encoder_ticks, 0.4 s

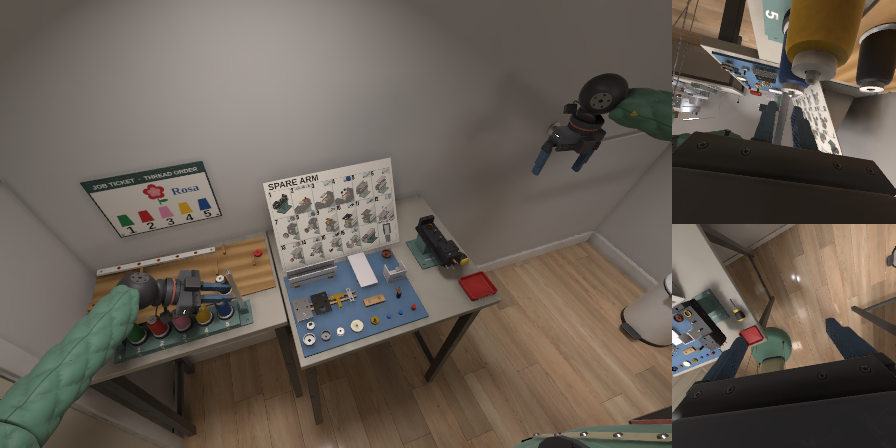R joints 86 58 -79 106 -90 98 -132, 755 -341 1189, 0 0 -100, 0 -100 0, 110. L joints 2 83 -24 92 147 -65 78, 614 595 970, 17 -85 -50, 98 20 0, 22. Torso joints 802. Base. Camera 125 361 1722, 68 -9 -73, -13 -99 0
3023,2712,1150,3257,1021,3157,542,110,2073,2989,1771,3096,3719,1308,2934,22,802,0,0,2048

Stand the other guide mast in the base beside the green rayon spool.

3023,2711,1150,3256,1020,3158,542,110,2144,2966,1769,2975,3619,1202,2952,22,802,0,0,2048
